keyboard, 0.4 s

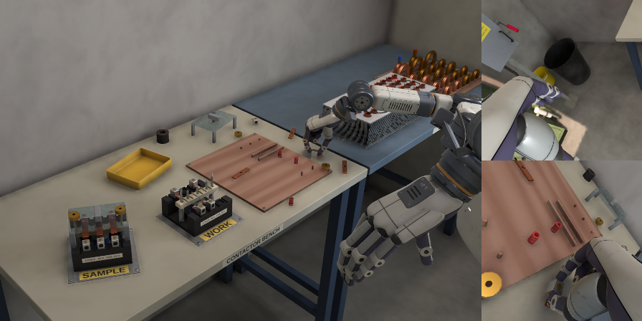R 256 887 1557, -4 100 1, -98 -4 19, 7, tips 15 31 123, 16 63 124, 6 44 73, -10 40 65, -21 39 59. L 212 514 602, 0 100 0, 99 0 17, 96, tips 15 12 123, 21 -106 124, 4 -106 125, -13 -107 122, -28 -104 102. Base. Camera 904, 2 51 86, 100 -3 0

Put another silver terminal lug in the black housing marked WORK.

R> r2 x7 thumb 1 12 -3 index 3 -12 -3 middle 0 0 -5 ring 0 0 -5 little 1 0 -4
